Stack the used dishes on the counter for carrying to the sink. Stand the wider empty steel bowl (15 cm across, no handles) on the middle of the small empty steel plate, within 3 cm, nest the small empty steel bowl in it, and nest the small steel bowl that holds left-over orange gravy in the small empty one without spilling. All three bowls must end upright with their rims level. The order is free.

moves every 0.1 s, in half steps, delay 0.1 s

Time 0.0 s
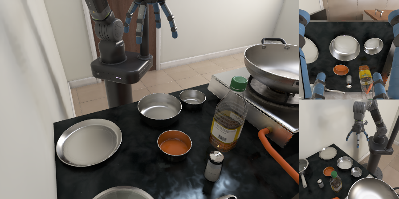C535 R502550414500600500593500463150t500414647i586500647m500586647r414500647e439508477

hold
Rt500498499i503500499m500503499r497500499
Rt500490495i510500495m500510495r490500495
Rt500481488i520500489m500520489r480500489
Rt500477483i524500484m500524484r476500484
Rt500481485i519500486m500519486r481500486
Rt500491491i511500491m500511491r489500491
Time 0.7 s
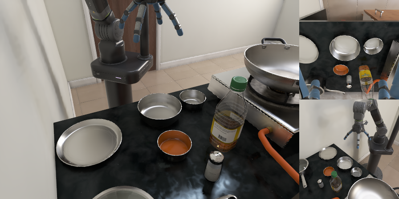C535 R502550414500600500593500463150t500388628i611500631m500611631r389500631e439508477

hold
hold
R499502498t500501500i499500500m500499500r501500500
R502508493t500506505i493500504m500493504r507500504
R505518483t500511510i488500508m500488508r512500508
R509536467t500513511i487500509m500487509r513500509
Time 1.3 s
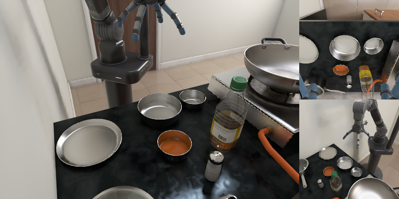C535 R503552413500600500593500463150t500393632i607500633m500607633r393500633e439508475

R512554449t500508506i493500505m500493505r507500505
R515572435t500507504i489500506m500489506r511500506
R517582424t500501501i496500502m500496502r504500502
R518588421t500502500i493500503m500493503r507500503
R518590421t500510504i482500507m500482507r518500507
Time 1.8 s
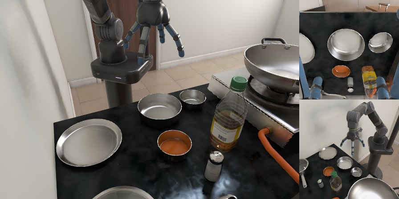C535 R506568397500600500593500463150t500404639i593500642m500593642r407500642e443517464

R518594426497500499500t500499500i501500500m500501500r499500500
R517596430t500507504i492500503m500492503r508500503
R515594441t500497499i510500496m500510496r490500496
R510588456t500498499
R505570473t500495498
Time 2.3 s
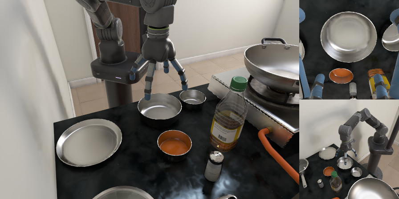C535 R509587385500600500593500463150t500406641i593500642m500593642r407500642e448528453

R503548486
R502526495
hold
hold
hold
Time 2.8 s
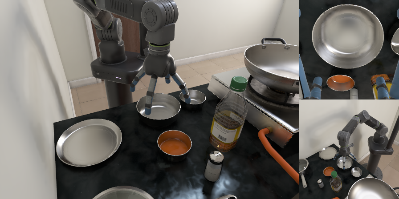C535 R510593383500600499593499463150t500404641i596500641m500596641r404500641e448531451

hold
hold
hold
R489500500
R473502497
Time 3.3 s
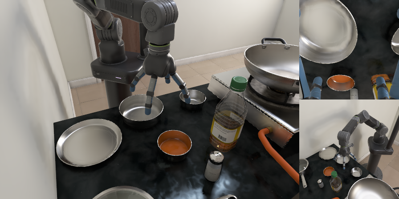C535 R509593383500600499593499463150t500404641i596500641m500596641r404500641e448531451

R447506495e459496504
R430512493
R427522492
R440530494
R464542496
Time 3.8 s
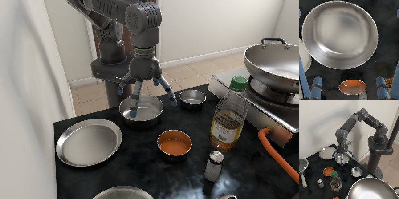C535 R497597382500600499593499463150t500404641i596500641m500596641r404500641e438529453

R482550498t500505503i497500502m500497502r503500502
R496548501t500511506i491500505m500491505r509500505
R498538501t500513505i487500505m500487505r513500505
R500522500t500510503i488500504m500488504r512500504
Ri491500502m500491502r509500502
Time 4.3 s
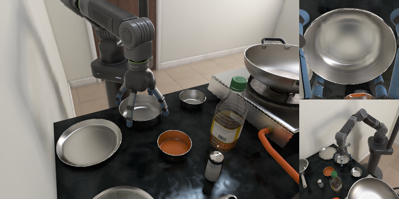C535 R494606382500600499593499463150t500417646i584500646m500584646r416500646e436531452

Ri493500501m500498501r507500501
Rt500502500i499500500r501500500
Rt500503500
Rt500499500i497500501m500497501r503500501
Rt500504502i487500503m500488503r513500503
Rt500510503i479500504m500480504r521500504
Rt500515504i475500504m500477505r525500504
R500498500m500479504
R500490500
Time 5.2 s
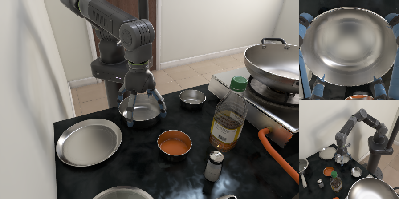C535 R494606381500600499593499463144t500420647i579500647m500580647r421500646e436531452

R497478497
R485462486
R466456472
R441460453
R421474439
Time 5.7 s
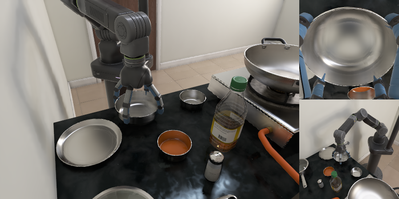C535 R490599377500600499593499463144t500420647i579500647m500580647r421500646e436531452

R407486429
R403494426
R403498424
R403502424
R409504429
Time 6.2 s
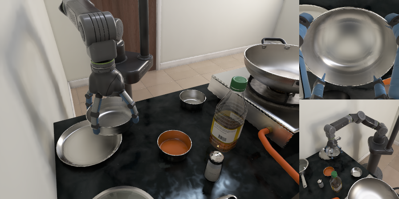C535 R469597361501600500593499463144t500420647i579500647m500580647r421500646e435540447

R420506437
R441510453
R461512469i476499504r524499504
hold
R492504494
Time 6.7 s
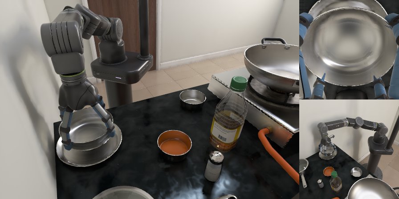C535 R456599352501600499593499463144t500420647i579500647m500580647r421500646e441550441

hold
hold
R499514498
R501526497
R501536497
R500532500t500510502i482499503m500485503r518499503
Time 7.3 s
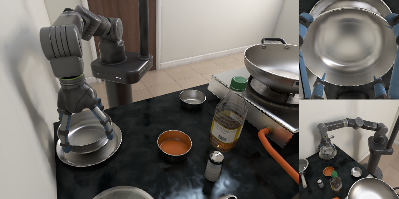C535 R456602351500600499593499463144t500420647i579500647m500580647r421500646e439551441

Rt500503501i494500502m500495502r506500502
R500506500t500499500i501500500m500501500r499500500
Rt500499500i501500500m500501500r499500500
Rt500499500i501500500m500501500r499500500
Rt500498501i502500501m500502501r498500501
Rt500495499i506500499m500505499r494500499
Rt500492496i509500497m500508497r491500497
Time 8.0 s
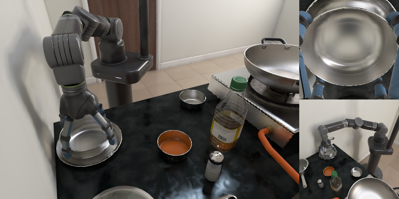C535 R456605351500600499593499463150t500415647i583500646m500584647r416499646e438551441

Rt500494497i506500498m500505498r494500498
Rt500497499
R500498500
R500488500t500501500
R500474500
